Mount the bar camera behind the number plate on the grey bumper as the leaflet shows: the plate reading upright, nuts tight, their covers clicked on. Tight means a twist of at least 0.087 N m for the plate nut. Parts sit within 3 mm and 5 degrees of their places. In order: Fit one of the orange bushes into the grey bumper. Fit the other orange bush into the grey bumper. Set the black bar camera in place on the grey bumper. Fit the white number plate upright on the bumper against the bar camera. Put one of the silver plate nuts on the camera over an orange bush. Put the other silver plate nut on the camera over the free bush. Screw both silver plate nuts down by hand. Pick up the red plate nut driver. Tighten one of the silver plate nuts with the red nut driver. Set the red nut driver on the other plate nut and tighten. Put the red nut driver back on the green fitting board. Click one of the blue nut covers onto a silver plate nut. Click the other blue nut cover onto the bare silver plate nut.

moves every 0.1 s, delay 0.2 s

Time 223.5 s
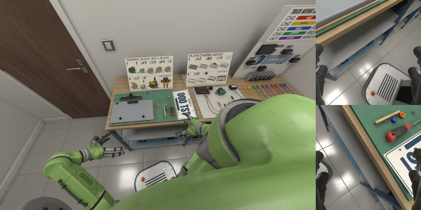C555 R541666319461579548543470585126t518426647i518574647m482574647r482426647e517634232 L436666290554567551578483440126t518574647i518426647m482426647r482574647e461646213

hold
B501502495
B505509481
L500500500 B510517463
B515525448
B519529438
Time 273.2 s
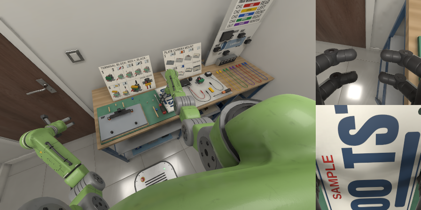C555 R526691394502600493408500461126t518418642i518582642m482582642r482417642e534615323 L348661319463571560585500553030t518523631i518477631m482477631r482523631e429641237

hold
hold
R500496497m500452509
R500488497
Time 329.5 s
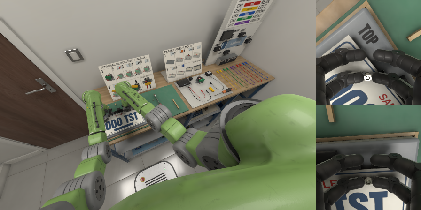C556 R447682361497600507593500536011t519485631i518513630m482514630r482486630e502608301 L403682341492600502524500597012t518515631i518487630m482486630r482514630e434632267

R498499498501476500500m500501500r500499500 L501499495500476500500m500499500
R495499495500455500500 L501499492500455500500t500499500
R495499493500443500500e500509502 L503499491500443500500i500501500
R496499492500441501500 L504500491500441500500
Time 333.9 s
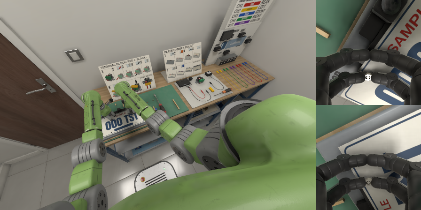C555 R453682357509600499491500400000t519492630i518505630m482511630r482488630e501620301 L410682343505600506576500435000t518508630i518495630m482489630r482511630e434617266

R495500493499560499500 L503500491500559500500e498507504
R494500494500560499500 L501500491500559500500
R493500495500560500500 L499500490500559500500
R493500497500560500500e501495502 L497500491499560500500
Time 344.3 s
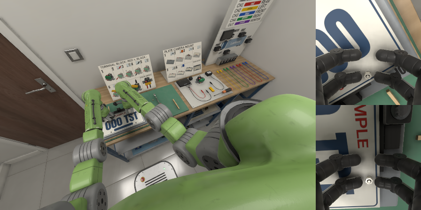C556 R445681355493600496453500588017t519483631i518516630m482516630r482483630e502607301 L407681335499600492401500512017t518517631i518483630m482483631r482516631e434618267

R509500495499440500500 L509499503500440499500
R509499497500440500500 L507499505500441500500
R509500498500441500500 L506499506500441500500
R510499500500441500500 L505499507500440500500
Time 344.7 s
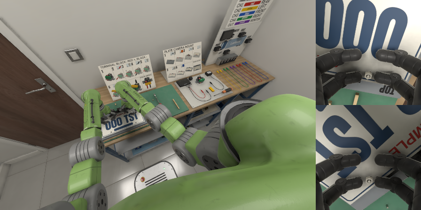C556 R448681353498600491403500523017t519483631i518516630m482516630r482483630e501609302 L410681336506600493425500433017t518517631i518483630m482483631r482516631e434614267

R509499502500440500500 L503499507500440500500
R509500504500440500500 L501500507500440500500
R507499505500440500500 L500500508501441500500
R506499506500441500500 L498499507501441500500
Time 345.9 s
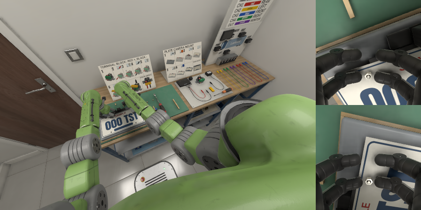C556 R452681360506600505567500426017t519483631i518516630m482516630r482484630e502618301 L407681344499600509599499513017t518517631i518483630m482483631r482516631e434604267

R499502500501485501500t500505500 L499502499500486501500m500505500r500495500
Ri500495500m500495500r500505500e498513501 L501501499500498501500t500496500i500505500m500505500r500495500e501524498
R501501499500500500500t500503500i500495500m500501500r500500501e499499501 Lt500497500i500505500m500505500r500500501e501527498
Rt500503500i500495500r500499500 Lt500497500i500505500m500499500r500501500
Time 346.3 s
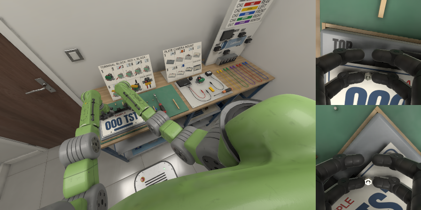C555 R450681361503600508592500462008t519488630i518512630m482513630r482487630e502621300 L405681344495600507585500553007t518511631i518488630m482488630r482512630e433603267

Rt499504500i500495500e498512503 Lt500496500i500505500m500499500
Rt499504500i500495500 Lt500496500i500505500
Rt500504500i500497500m500501501r500499501 Lt500501499i500501499m500501500r500499500
R502501499500504500500t500500499i500499499m500500501r500501500 L502501499500504500500t500499498i500503498m500504499r500496499
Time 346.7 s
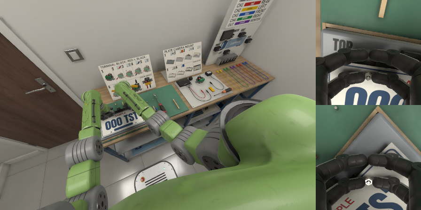C555 R450681361503600508592500461000t518492631i518507631m482513630r482488630e502620301 L405681344495600507585500553000t518507631i518493631m482488630r482512630e434609267

R504501497500524500500t500500498i500497497m500498499r500502499 L504501500500524500500t500500498i500502498r500497499e499507500
R507501495500546500500 L508501501500546500500t500497498i500505497m500507497r500494497e499511500
R507501493500558499500t500502499m500497500r500503500 L510501500500558500500m500506497
R506500492500560499500i500497499 L510501499500560500500t500499499i500501499m500502499r500498499
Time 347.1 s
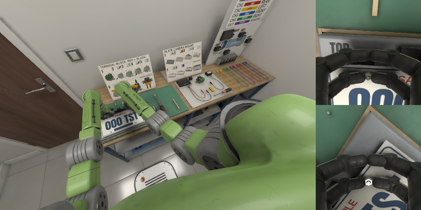C555 R451681361505600507582500443000t518492630i518506630m482512629r482488629e502620301 L406681344497600508594500535000t518508630i518494630m482489630r482512630e434610266

R505500490500560500500 L510500497500561500500
R503501490500560500500 L509500495500561500500
R501501490499560499500 L508500493500561500500t500499500
R499501490499560499500 L506501492500560499500
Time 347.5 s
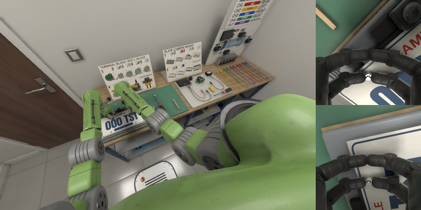C555 R453681358508600501512500401000t518493630i518505630m482512630r482489630e501617301 L410681344504600507588500453000t518507630i518494630m482489630r482512629e434613266

R497501491500561500500 L505501491500560499500
R496501492500560500500 L503500490500560500500
R494501493499560500500 L501500490500560500500
R493501495499560500500 L499501490500560500500e499507504
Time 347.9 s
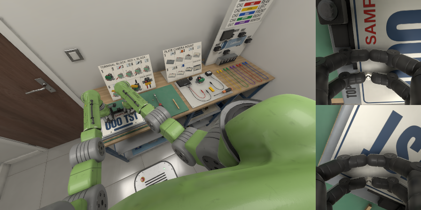C555 R452681354506600495433500426000t518492630i518505630m482512630r482489630e501612301 L412681341508600502522500403000t518507630i518494630m482489629r482512629e433615267

R493501497499561500500 L497501491500559500500e499508504
R492501498499560500500 L496501492499559500500
R492501500499560500500e500501501 L495500493499560500500e499501505
R493501502500560500500 L493501494499560500500
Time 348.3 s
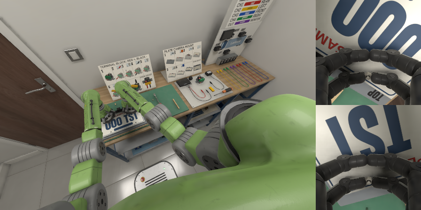C555 R448681353500600491400500501000t518492630i518505630m482512630r482489630e501608302 L411681337507600496442501419000t518507630i518494630m482489629r482512629e433617267

R494501504500560500500 L492501496500559500500
R495501505499560500500 L492501497500559500500
R496501506499560500500 L492501499500560500500
R498501507500560500500 L492501501500560501500
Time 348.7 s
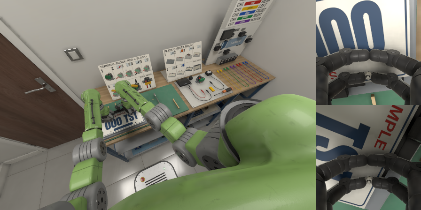C555 R445680354494600494435500576000t518492630i518505630m482512630r482489630e501607302 L408680335501600492401501490000t518507630i518494630m482489629r482512629e433618268

R500502508500560500500t500501499r500502499 L493501503500560501500
R501502508500560500500i500498499 L494501505500559501500
R503501508501560500500 L495501506500559501500
R505501507501560500500 L496501507500560501500
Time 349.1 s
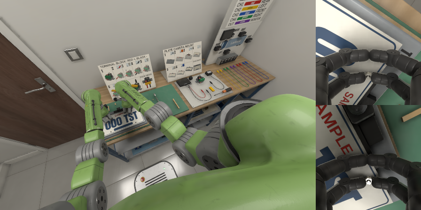C555 R444680358492600500513501599000t518492630i518505630m482512629r482489630e501604302 L404680336495600494427500568000t518507630i518494630m482489629r482512629e434622267

R507501506501561500500e499495500 L498501508500560501500e500515501
R508501505500557500500 L500501508500556501500
R505501502500536500500 L501501505500536500500
R503501501500515500500 L500500502500515500500r500498500
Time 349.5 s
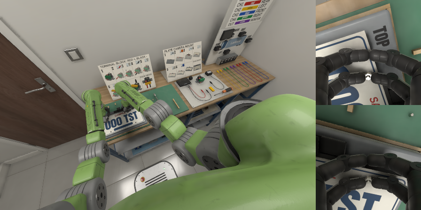C555 R446680361495600507583500556000t518492630i518505630m482512630r482489629e501601302 L403680340492600500502500600000t518507630i518494630m482489629r482512629e434626267

R501500500t500499500i500501500m500501500r500501500 L500499500t500502500i500499500m500501500r500499500
R501498499t500494500i500507500m500503501r500497501 L500498499t500506501i500493501m500497501r500503501
Rt500492501i500511500m500505501r500495501 Lt500508501i500490501m500495501r500504501
Lt500507500m500495501r500504501
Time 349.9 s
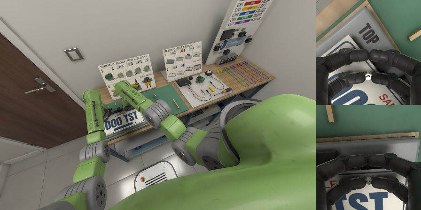C555 R447680362497600507593500536000t518491630i518506630m482512630r482488630e501601302 L403680341492600502525500597000t518508630i518493630m482489630r482512630e434628267

Rt500496500 L501498499m500496501r500504501
R501499499501496500500 L501498499501496500500m500497501
R498499497500476500500 L501499496501476500500
R495499495500455500500 L501499492500455500500m500499500r500500499
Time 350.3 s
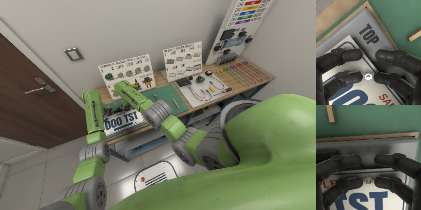C556 R447680361497600507593500536016t518484631i518516630m482516630r482484630e501601301 L403680340492600502524500597016t518516630i518484631m482484631r482516631e434628267

R495499494500443501500 L503499490499443500500m500501500r500499500
R496500492500441501500 L504499491500441500500
R497499491500441501500 L506499492500440500500m500501500
R499499490500440500500 L507500492500440500500
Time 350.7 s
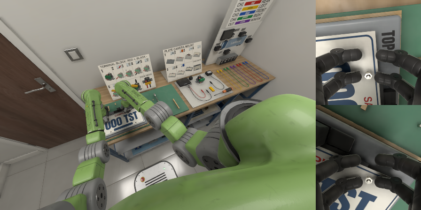C556 R445680359493600504554500584017t518483630i518516630m482516630r482484630e502602301 L403680337492600497462500593017t518517630i518484631m482483631r482517630e434626267

R501499490500440500500 L508499494499440500500
R503499491500440500500 L508499496500441500500
R505499492500441501500e498501503 L509499498500441500500e498493503
R507500492499441500500 L510500499500440499500e498495502
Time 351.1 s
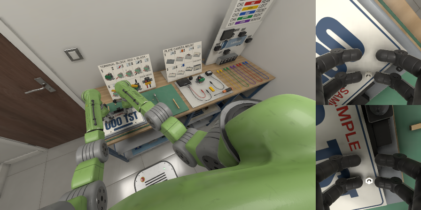C556 R444680356492600498473500596017t518483630i518516630m482516630r482484630e502605301 L406680335497600492405500533017t518517630i518484631m482484631r482516631e434622267

R508499493500440500500 L510499502500440499500
R508499495500440500500 L509499503500440500500
R509500496500441500500 L507499504500440500500
R510499498500441500500 L506499506500440500500
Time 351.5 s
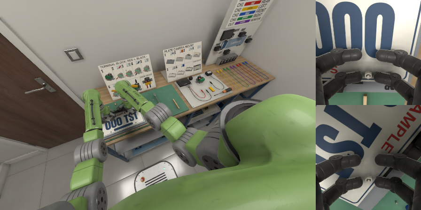C556 R447680353496600492410500543017t518483630i518516630m482516630r482484630e502606301 L410680335504600493413500451017t518517630i518484631m482484631r482516631e434620267

R510500500500440500500 L505500507500441499500
R510500502500440500500 L503499508500441499500
R508499504500441500500 L501499508500441500500
R507500505500441500500e498503502 L499499508500440500500e500498499
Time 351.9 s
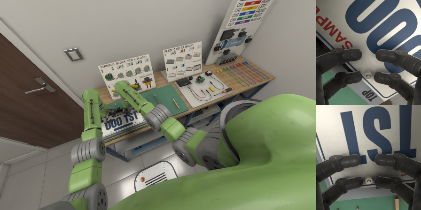C556 R450680353503600492408500460017t518483630i518516630m482516630r482484630e501609302 L412680338509600498479500402017t518517630i518484631m482484631r482516631e434616267

R506499506500440500500 L498499507501441500500
R504499507500440500500 L496499506501440500500
R502499508500441500500 L495499505500440500500
R501499508501440500500 L493499504500440500500
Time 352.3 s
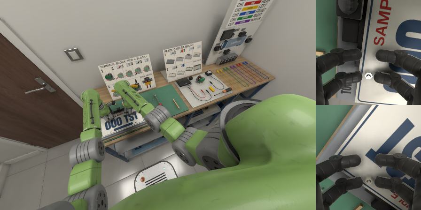C556 R453680355508600496469499405017t518483630i518516630m482516630r482484630e501611301 L411680342507600505560500420017t518517630i518484631m482484631r482516631e434615266

R499500508501440500500 L492500502500441500500
R497500507501441500500 L492500500500441501500
R495499506500441501500e500504500 L492499498500441501500e501497501
R494500504500444501500t500504500i500498500m500498500r500502500 L493499497500444500500t500497500i500503500m500503500r500497500
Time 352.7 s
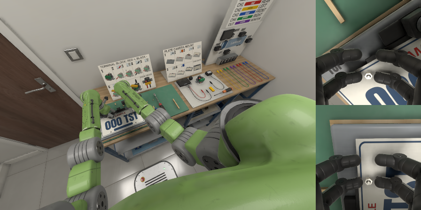C556 R453680359508600504551499414017t518483630i518516630m482516630r482484630e501615301 L408680344501600508600499492017t518517630i518484631m482484631r482516631e434612266

R497501502500464500500t500506500i500495500m500495500r500505500 L496501497500464500500t500495500i500505500m500505500r500495500
R499502500501485500500 L499502498i500505500m500505500r500495500
Rt500504500i500495500m500498500r500504500 L501502499500498501500t500496500i500505500m500505500r500495500
Rt500503500i500495500m500501500r500504500 Lt500497500i500505500m500505500r500501500
